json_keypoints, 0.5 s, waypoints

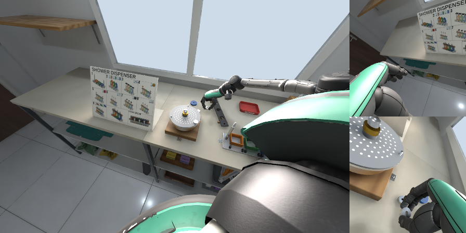R 435 -514 66, 0 0 -100, 86 51 0, 12, tips 16 33 124, 24 59 125, 6 62 126, -10 43 56, -22 42 51. L 380 196 391, 0 0 -100, -100 0 0, 96, tips 15 12 123, 21 -106 124, 4 -106 125, -13 -107 122, -28 -104 102. Base. Head -32 45. Camera 82 -43 556, 58 -37 -72, -53 -85 2
{"right": {"points": [435.2, -513.5, 185.9, 420.8, -521.9, 66.0, 448.6, -505.2, 65.8], "thumb": [15.5, 33.1, 123.9], "index": [23.5, 58.9, 125.3], "middle": [6.1, 62.0, 125.6], "ring": [-10.1, 42.8, 55.8], "little": [-22.0, 42.1, 50.6]}, "left": {"points": [380.3, 196.2, 511.2, 322.4, 196.1, 391.2, 438.4, 196.2, 391.2], "thumb": [15.1, 12.0, 123.1], "index": [21.1, -105.7, 124.2], "middle": [4.0, -106.2, 125.3], "ring": [-12.5, -106.9, 121.6], "little": [-28.1, -104.4, 102.2]}, "base": [0.0, 0.0, 0.000], "head": [-0.557, 0.785]}

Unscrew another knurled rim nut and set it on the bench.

{"right": {"points": [434.0, -517.3, 141.9, 424.1, -519.5, 21.9, 444.4, -516.5, 21.9], "thumb": [16.5, 50.8, 117.9], "index": [22.3, 51.5, 122.9], "middle": [5.8, 51.6, 121.1], "ring": [-9.8, 41.5, 57.2], "little": [-21.3, 41.3, 51.2]}, "left": {"points": [380.4, 196.2, 511.3, 322.2, 196.2, 391.3, 438.2, 196.3, 391.2]}, "base": [-0.5, -0.3, 0.001]}
